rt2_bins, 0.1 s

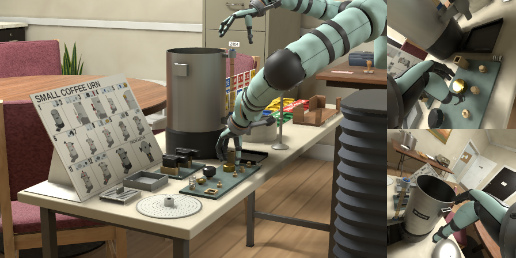R 573 -98 363, 4 36 -93, 78 57 25, 81, tips 13 -10 103, 18 89 104, 3 90 105. L 445 217 43, 0 0 -100, -89 46 0, 48, tips 13 -9 104, 20 -69 105, 5 -70 105. Base. Camera -260 1742 548, 46 -85 -24, -88 -48 0

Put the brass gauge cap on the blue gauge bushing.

0 128 128 128 128 128 128 0 128 128 128 128 128 128 128 128 128 128 128 122 128 128 128 103 128 128 128 128 128 128 128 128 128 128 128 128
